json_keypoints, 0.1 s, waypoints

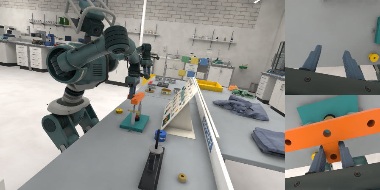R 325 -5 161, 1 0 -100, 0 -100 0, 28. L 336 329 234, 16 -5 -99, -25 -97 0, 48. Base. Camera 571 -902 448, -19 94 -28, 97 23 11
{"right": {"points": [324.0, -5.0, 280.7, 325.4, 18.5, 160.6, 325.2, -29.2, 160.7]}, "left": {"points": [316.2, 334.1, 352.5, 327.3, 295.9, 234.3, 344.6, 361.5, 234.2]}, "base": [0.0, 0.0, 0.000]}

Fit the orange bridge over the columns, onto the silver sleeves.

{"right": {"points": [323.6, -5.7, 271.6, 324.6, 12.1, 151.6, 324.6, -24.3, 151.7]}, "left": {"points": [314.7, 334.3, 352.0, 327.4, 295.7, 234.1, 344.6, 361.3, 234.0]}, "base": [-0.4, 0.0, 0.000]}
